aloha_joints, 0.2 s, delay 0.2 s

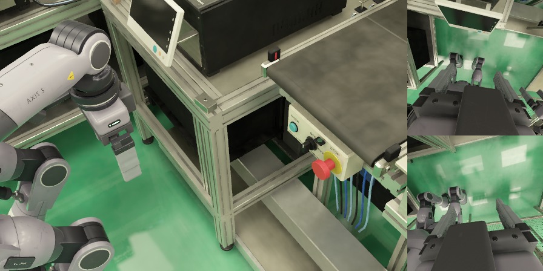R joints 28 123 -15 131 123 -83 27, 256 -389 918, 0 0 -100, 0 -100 0, 94. L joints 137 -9 -108 57 -38 97 -118, 399 -59 1052, 0 0 -100, 0 -100 0, 94. Torso joints 221. Camera 158 -907 1506, 29 59 -75, 84 -53 -9
[2.386, -0.159, -1.881, 0.991, -0.672, 1.698, -2.065, 1.00, 0.491, 2.152, -0.261, 2.292, 2.144, -1.450, 0.468, 1.00, 0.221]

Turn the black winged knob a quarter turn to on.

[2.386, -0.160, -1.881, 0.989, -0.672, 1.698, -2.065, 1.00, 0.443, 2.119, -0.241, 2.275, 2.088, -1.405, 0.477, 0.83, 0.221]
